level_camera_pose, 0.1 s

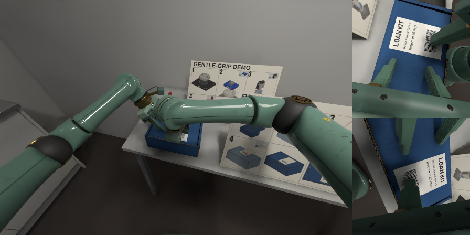R 8 413 323, 9 92 38, 22 -39 89, 0. L -52 412 380, 55 83 -10, -23 3 -97, 59. Base. Head 0 45. Camera 511, 0 70 71, 100 0 0
R502603331509592538522461589000 L487603345555583490477503403059 B500500500 E500500

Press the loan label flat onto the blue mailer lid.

R501604329509593537522462590000 L487605345554583490477503403059
